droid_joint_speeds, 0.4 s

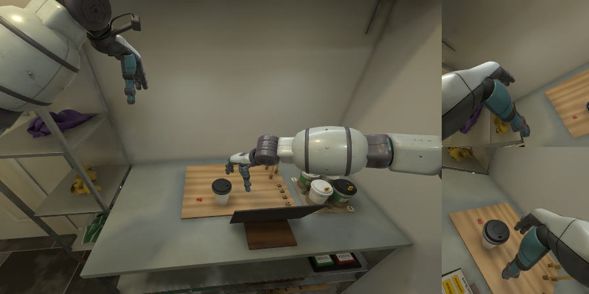R joints 95 52 -104 109 53 -45 47, 679 -155 173, 0 -1 -100, 90 45 -1, 109, tips 21 -7 153, 34 123 154, 9 123 154. L joints 90 39 -47 100 56 -103 43, 743 196 561, 0 0 -100, -100 0 0, 119, tips 22 14 152, 30 -130 154, 6 -130 154. Torso joints 552. Base. Camera 138 -11 748, 81 -10 -58, -12 -99 0

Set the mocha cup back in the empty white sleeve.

[-0.09, -0.30, 0.05, -0.09, -0.16, -0.12, 0.25, 0.09, 0.000, 0.000, 0.000, 0.000, 0.000, 0.000, 0.000, 0.000, 0.000, 0.00, 0.00, 0.00, 0.00, 0.00, 0.00, 0.01, 0.00, 0.000, 0.000, 0.000, 0.000, 0.000, 0.000, 0.000, 0.000, 0.000, 0.001, 0.000, 0.000, 0.000]
